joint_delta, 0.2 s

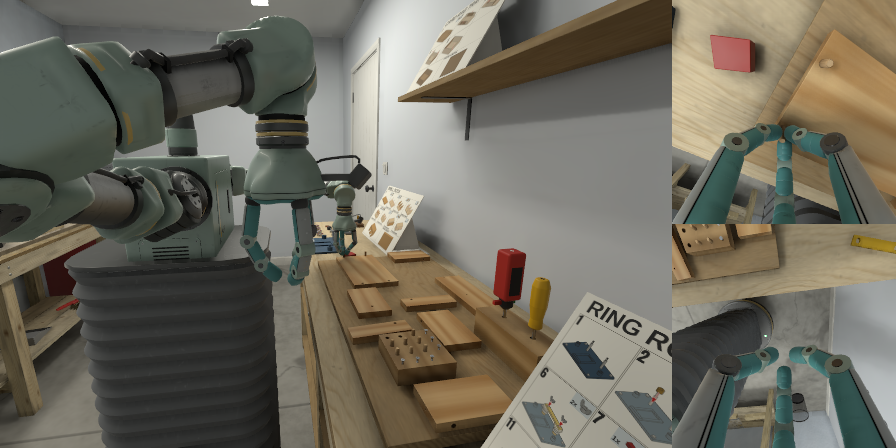R joints 23 102 9 129 -112 137 -63, 251 -418 315, 0 0 -100, -59 -81 0, 16, tips 0 -16 147, 14 8 146, -14 8 146. L joints 87 64 -98 97 -121 95 -23, 472 407 66, 0 0 -100, 88 -47 0, 5, tips 0 9 146, 10 -6 147, -10 -5 147. Torso joints 404. Base. Camera 251 -808 462, 15 96 -22, 99 -16 -1

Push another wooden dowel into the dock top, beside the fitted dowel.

R500500500500500500500501t500500500i500500500m500500500 L500500500500500500500495t500500499i496502499m503501499 B500500500
